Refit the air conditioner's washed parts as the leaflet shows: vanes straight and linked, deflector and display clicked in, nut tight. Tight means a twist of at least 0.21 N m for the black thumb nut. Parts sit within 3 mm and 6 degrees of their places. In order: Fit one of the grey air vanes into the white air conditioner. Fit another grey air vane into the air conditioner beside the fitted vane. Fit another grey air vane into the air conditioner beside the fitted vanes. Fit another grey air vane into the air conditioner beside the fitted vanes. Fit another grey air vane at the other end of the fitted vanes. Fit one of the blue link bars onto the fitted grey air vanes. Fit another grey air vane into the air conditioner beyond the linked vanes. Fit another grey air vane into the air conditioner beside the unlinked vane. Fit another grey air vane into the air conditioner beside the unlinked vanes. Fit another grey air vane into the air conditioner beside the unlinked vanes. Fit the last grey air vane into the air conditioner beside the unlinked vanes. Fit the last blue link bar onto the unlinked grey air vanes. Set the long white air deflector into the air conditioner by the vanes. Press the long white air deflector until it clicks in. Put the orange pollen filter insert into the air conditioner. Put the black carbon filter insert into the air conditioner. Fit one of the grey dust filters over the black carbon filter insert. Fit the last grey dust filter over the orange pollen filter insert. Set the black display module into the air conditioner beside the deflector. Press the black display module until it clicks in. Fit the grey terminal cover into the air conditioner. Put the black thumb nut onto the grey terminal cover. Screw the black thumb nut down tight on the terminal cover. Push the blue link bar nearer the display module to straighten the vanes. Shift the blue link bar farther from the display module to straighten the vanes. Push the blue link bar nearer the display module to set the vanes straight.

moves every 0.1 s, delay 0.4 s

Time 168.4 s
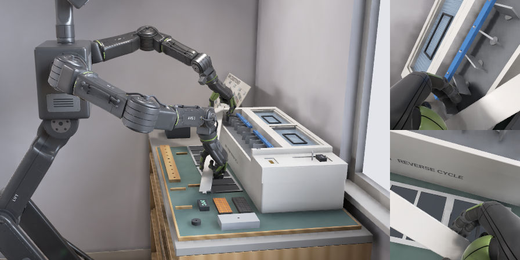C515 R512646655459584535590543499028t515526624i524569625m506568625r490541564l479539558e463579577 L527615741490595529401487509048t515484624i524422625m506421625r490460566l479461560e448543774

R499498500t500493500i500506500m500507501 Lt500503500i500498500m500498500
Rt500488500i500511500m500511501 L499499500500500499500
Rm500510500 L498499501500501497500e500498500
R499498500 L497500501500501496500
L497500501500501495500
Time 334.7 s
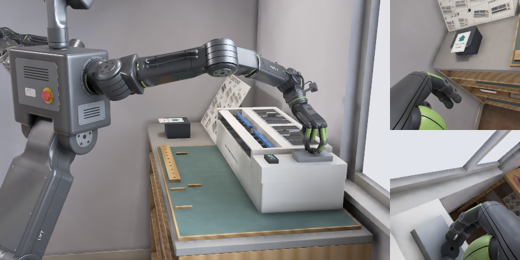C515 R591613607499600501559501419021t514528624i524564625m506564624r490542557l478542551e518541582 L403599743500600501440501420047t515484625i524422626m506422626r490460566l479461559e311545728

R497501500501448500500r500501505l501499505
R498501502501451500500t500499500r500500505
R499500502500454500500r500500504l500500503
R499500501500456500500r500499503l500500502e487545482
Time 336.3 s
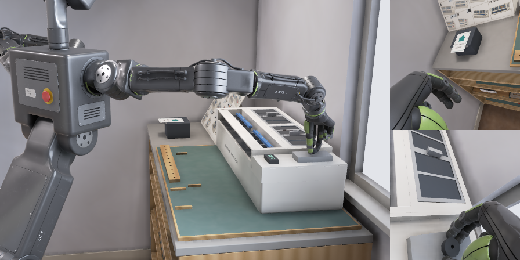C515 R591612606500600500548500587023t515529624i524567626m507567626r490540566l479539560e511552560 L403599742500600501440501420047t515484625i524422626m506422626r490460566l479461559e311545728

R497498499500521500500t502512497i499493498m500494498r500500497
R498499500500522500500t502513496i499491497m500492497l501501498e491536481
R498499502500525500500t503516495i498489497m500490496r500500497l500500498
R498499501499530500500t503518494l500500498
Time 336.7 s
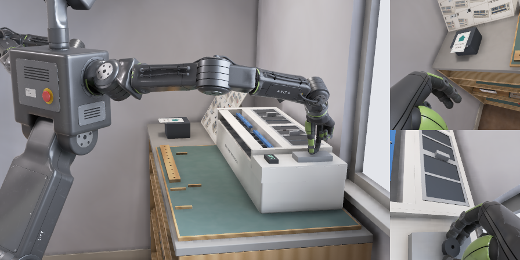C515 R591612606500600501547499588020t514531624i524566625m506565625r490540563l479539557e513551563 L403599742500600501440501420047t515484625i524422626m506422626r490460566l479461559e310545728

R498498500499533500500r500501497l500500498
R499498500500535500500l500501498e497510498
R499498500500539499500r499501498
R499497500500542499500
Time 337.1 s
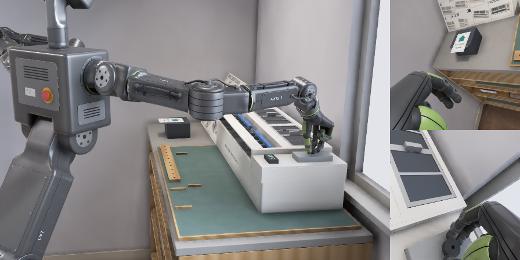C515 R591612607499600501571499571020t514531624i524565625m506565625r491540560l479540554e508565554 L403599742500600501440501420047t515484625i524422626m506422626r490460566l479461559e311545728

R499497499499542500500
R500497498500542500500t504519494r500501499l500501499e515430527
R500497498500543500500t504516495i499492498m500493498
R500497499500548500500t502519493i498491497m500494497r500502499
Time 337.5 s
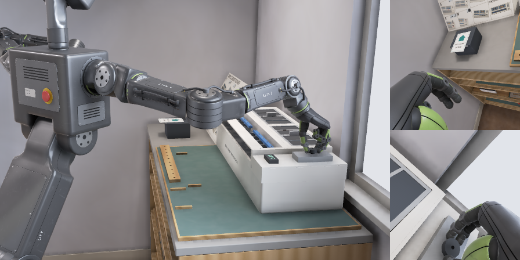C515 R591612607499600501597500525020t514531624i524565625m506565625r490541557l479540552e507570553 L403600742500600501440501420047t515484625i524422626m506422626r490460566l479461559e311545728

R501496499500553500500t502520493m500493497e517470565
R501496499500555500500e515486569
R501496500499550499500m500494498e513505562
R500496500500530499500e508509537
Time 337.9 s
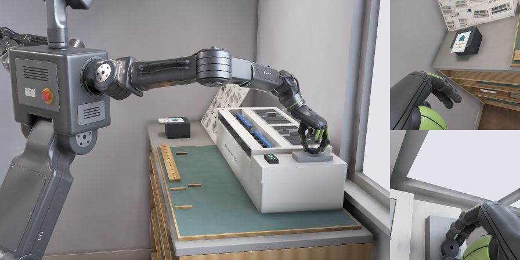C515 R591612607499600501589501455020t516530624i524565625m506564625r490542556l478541551e512545564 L403599743500600501440501420047t515484625i524422626m506422626r490460566l479461559e311545728

R499497499501511500500
hold
hold
R499497499500502500500t504515496i499495499m500495498
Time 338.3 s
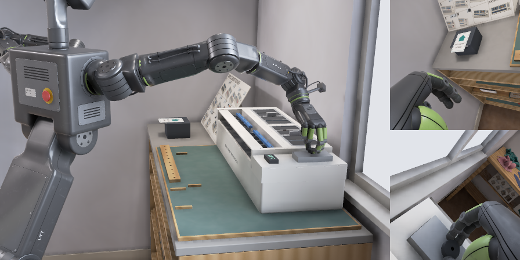C515 R591613607500600501541501409020t513529624i523564625m506564625r490543556l478541551e519539591 L403600743500600501440501420047t515484625i524422626m506422626r490460566l479461559e311545728

R499497499500500500500t501504499i500498499m500498499
R500497498500483500500t500499500i500501500m500501500
R499497497500464500500t500497500i500503500m500503500
R498498497501454501500t500495500i500506500m500506500
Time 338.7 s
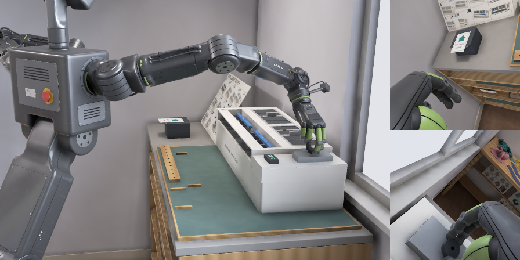C515 R591613607500600501532501405020t513530624i523564625m506565625r490543556l478541551e519540594 L403599742500600501440501420047t515484625i524422626m506422626r490460566l479461559e310545728

R497500497501452501500t501496500r500499502l501498503
R497500499501455500500i500503500r500498506l500498505
R498500500500457500500r500499504l500499504
R498500501500460500500t501500500r500499502l500500502e486556457
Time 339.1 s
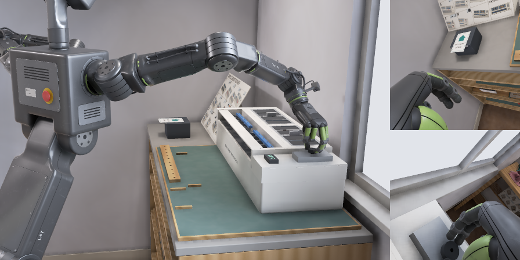C515 R591612607500600500562500421026t513525624i523567625m506567625r490543556l478541551e517537586 L403600743500600501440501420047t515484625i524422626m506422626r490460566l479461559e310545728

R498501502500463500500r500498503l500500502e487574469
R498501502500464500500r500498504
R499500499500462500500r500499503
R498499499500459500500r500500502l501500502
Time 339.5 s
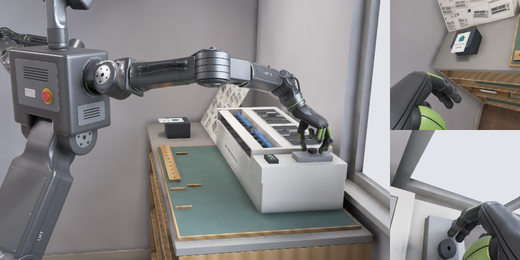C515 R591612606500600501597501478034t514522624i523571625m506571625r490541561l478540555e512545562 L403599742500600501440501420047t515484625i524422626m506422626r490460566l479461559e311545728

R498498498500461500500
R499498498500466500500r500501501
R499499499500469500500t500501500m500499500r500501501l500500501
R499498498500473499500t500505500i500491500m500495500
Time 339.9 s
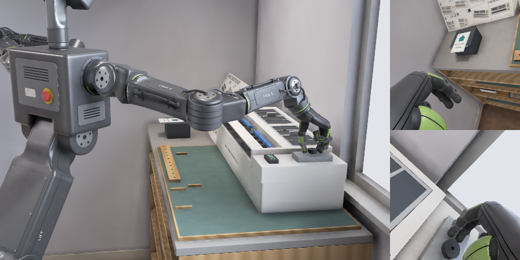C515 R591612607499600501594500534034t515522624i523571625m506571625r490539564l478539557e507571554 L403599742500600501440501420047t515484625i524422626m506422626r490460566l479461559e311545728

R499497497500476499500
R498498498500477500500t500505500i500499500m500495500
R498499499500478500500t500504500i500501499m500499500e512517528
R497499500500485500500t500504500m500501500e509517525
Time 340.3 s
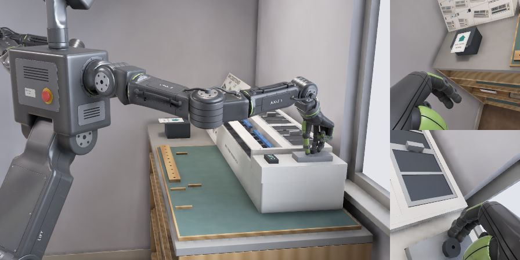C515 R591613607499600501570500572033t515522624i523571625m506571625r490540565l479539559e508570556 L403599742500600501440501420047t515484625i524422626m506422626r490460566l479461559e311545728

R497499501499504500500t500501499i500497499m500498499e499513504
R497498501499520500500t501506498i499494499m500495498r500500499l500500499e491514488
R497497500500525500500t502514495i499491498m500491497r500500497l500500497e489516487
R498498500500528500500t502519494i499490498m500489496l501500497e489518491
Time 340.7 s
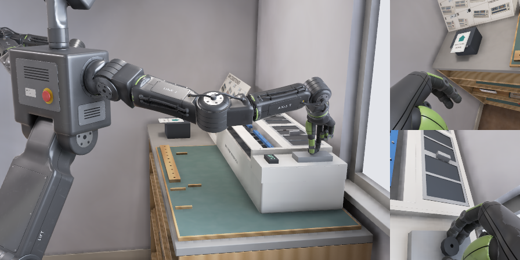C515 R591612606500600501541499591025t515528624i524569626m506567626r490540566l479539559e512574564 L403599742500600501440501420047t515484625i524422626m506422626r490460566l479461559e311545728

R499498500500536500500t503518494i499490498m500488496r500500497
R499498501500544499500r500500497l501501498e491511491
R499497500500548499500m499489496l500501498
R499497500500550500500r500500497l500500498
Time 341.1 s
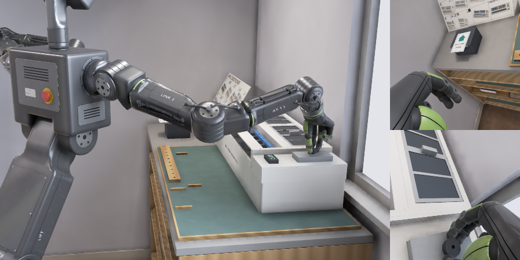C515 R590612607499600501557500582021t514531623i524567625m506567625r490540565l478539558e510581563 L403599742500600501440501420047t515484625i524422626m506422626r490460566l479461559e310545728

R500498500500551500500r500500497l500500498
R500498499500554500500
R500498497500556500500m500491496r500501498l500501498
R501497497499556499500m500492497
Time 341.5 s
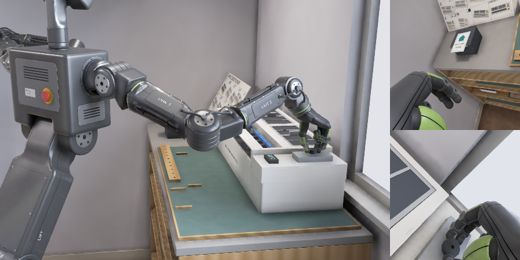C515 R590613607499600501597500524020t515531623i524566625m506566625r490540561l479540555e506586560 L403599742500600501440501420047t515484625i524422626m506422626r490460566l479461559e311545728

R501497497499556500500t500509498i499496499m500497499
R501497497500555500500t500501500i500501500m500501501r500499501l500499501
R500497498499527500500t500499499i500504500m500504500
R499498498499482500500t501499499i500506500m500506500
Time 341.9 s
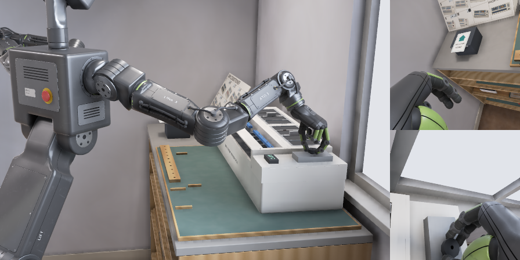C515 R591613607499600502585502447020t516530624i524565625m506564625r491541558l479541552e512586570 L403599743500600501440501420047t515484625i524422626m506422626r490460566l479461559e311545728

R498500497500453500500t501498499i500505500m500505500
R497500497500445500500
R497500499500444501500t500501500
R498499502501443501500
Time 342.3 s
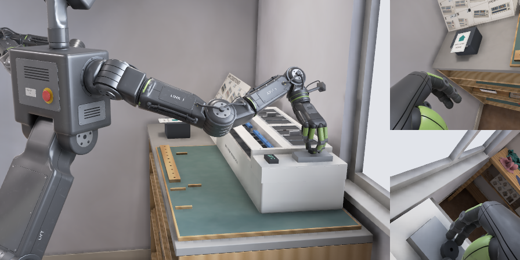C515 R591612607499600501547501412025t514526624i524566625m506566625r491540558l478540553e517585591 L403600743500600501440501420047t515484625i524422626m506422626r490460566l479461559e311545728

R498498504501445500500t500500501r500500502l501500502e485495468
R499498503501447500500t500499500i500501500m500501500r500500503l501499502e489498480
R499499500501449500500t499498500r500500503l501498503
R499497499502450500500l500499503
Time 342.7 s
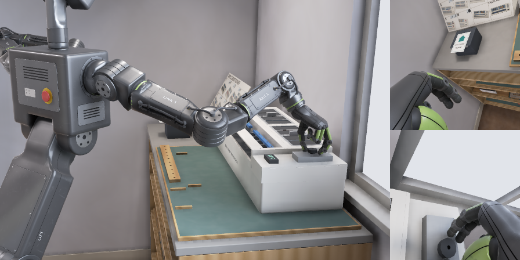C515 R591613606499600500596501473031t516524624i524570625m506570625r491540559l478540553e511585568 L403599742500600501440501420047t515484625i524422626m506422626r490460566l479461559e310545728

R499497499502454500500t500504500i500494500m500495500r499501505l500500504
R500498499501462499500t500504500i500490500
R499499499501469499500i500496500m500495500e511488513
R499498498500472500500t500503500i499502500m500495500r500500501
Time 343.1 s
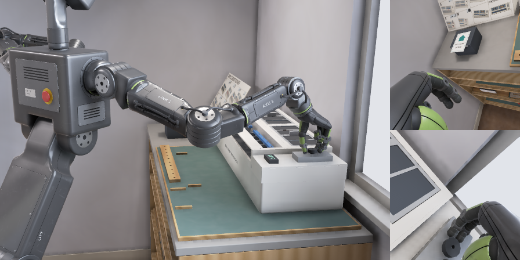C515 R590613607499600500587501549033t515523624i524571625m506571625r491539562l479538556e507583558 L403599742500600501440501420047t515484625i524422626m506422626r490460566l479461559e311545728

R498498497500478500500m501500500
R498498500500497500500t500503501
R497499501500517500500t500503500m500500499e491510487
R497498501500526500500i500498499m500497499e488518486
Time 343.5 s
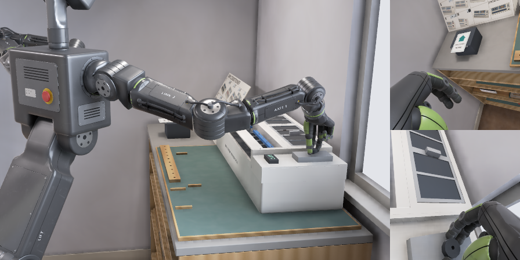C515 R591612607500600501549499587025t515527624i524567626m506567626r490540566l479539559e511579563 L403599742500600501440501420047t515484625i524422626m506422626r490460566l479461559e311545728

R498498501500528499500t501509497i500494499m499493498r500500498l500501498e489523493
R499498501500537499500t502516494i499491498m499489496r500500497l501500497e490533504
R499498500500547500500t502519493i499491498m499488496r500500497l501500497e490533509
R499498500500553500500t502520494i499491498r500500497l501500498
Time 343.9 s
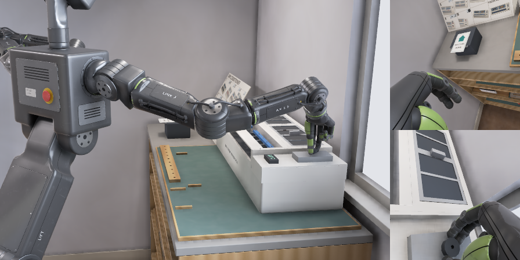C515 R591612607499600501552500585024t515529625i523569625m506568626r490540566l479539559e512579565 L403599742500600501440501420047t515484625i524422626m506422626r490460566l479461559e310545728

R499497500499555500500t502519494m500489496r500500497l500500498
R500497500499556500500r500500497l500500498
R500497499500556499500r500500497l500500498
R500497498500556499500
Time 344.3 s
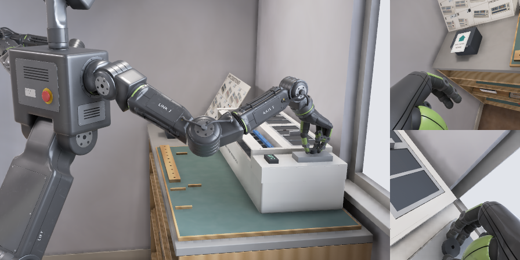C515 R590613607499600501587500549020t515531624i524566625m506565625r490540563l479539557e507592565 L403599742500600501440501420047t515484625i524422626m506422626r490460566l479461559e311545728

R500497498500556500500m500490496r500501497l500501498
R501497498499556500500
R501496497499553500500
R500496497499534500500i499494498m500492497r500501499l500501499
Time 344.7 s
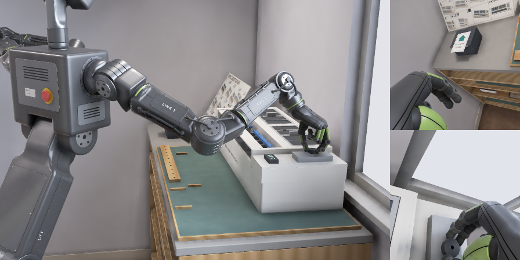C515 R591613607499600502591501460020t516530624i524565625m506564625r490540560l479539554e509593573 L403599742500600501440501420047t515484625i524422626m506422626r490460566l479461559e311545728

R499496497499512500500
hold
Rt503522493m499491496r499501499l500501499
R499496497500500499500t502518494i499495498m499493497
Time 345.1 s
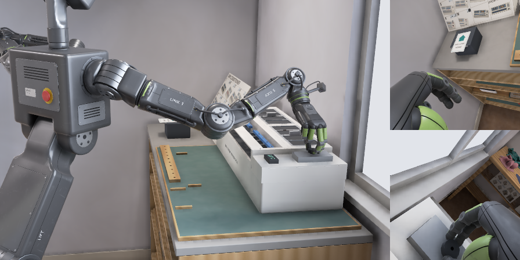C515 R591613607499600502542502409020t515529624i524564625m506564625r490541557l479540552e516589595 L403600743500600501440501420047t515484625i524422626m506422626r490460566l479461559e311545728

R499497497500502499500t501507498i499498499m500497499r500501500
Rt500499500i500501500m501501500r501499501l500499501
R499497497500485501500t500497500i500503500m501503500
R499498498500464501500t500496500i500505500m500505500
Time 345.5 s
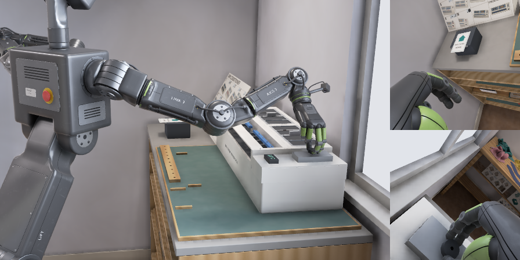C515 R591613608499600501532501405020t515529624i524564625m506564625r490542556l478542551e517587599 L403599742500600501440501420047t515484625i524422626m506422626r490460566l479461559e310545728

R498500499500453500500t500496500i500505501m500506500r500500503l500500502
R498500499500451500500t500497500r499499503l501499503
R498500500501451501500
R498499501501451501500t500499500r500499505l501498503
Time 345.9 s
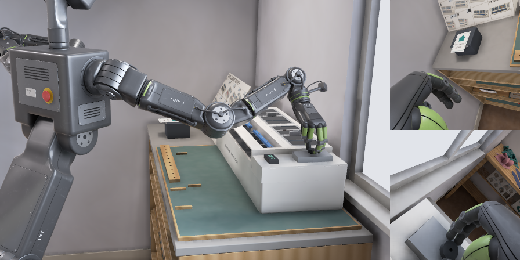C515 R591612607500600501545501411026t515525625i524566625m507566625r491541557l478541552e516588596 L403599743500600501440501420047t515484625i524422626m506422626r490460566l479461559e310545728

R498499502500451500500t500501500r500500505l501498503
R499499501500451500500t500501500
R499498500501451500500r500500502l500500502
R499498499501451500500
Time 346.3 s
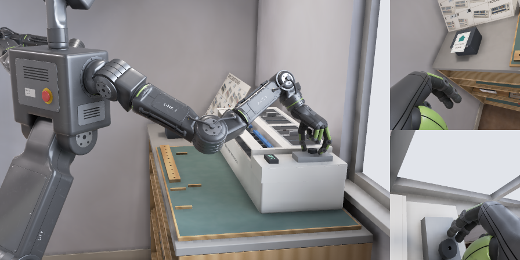C515 R591613606499600501593501462034t515522625i524571626m507571625r490540560l478540554e511594577 L403599742500600501440501420047t515484625i524422626m506422626r490460566l479461559e311545728

R499498499501452500500r500500501
R499498499501453500500t500506500i500494500m500495500l500501502
R499498499501459500500
R499498499501466500500t500506500i500493500m500495500
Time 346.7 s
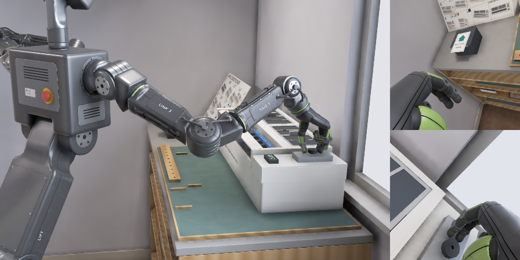C515 R591613607499600500594501534033t515523625i524571626m507571625r490540565l479538558e507592566 L403599742500600501440501420047t515484625i524422626m506422626r490460566l479461559e311545728

R498498499501470500500t500505500i500499500
R498498499501489499500t500504499i499496499m500498499l500500499
R498498500500514499500t501511496i499492497m499494497r500501498l500500498e493515495
R497498499500529500500t502519493i498488496m499491496r500500497l501500497
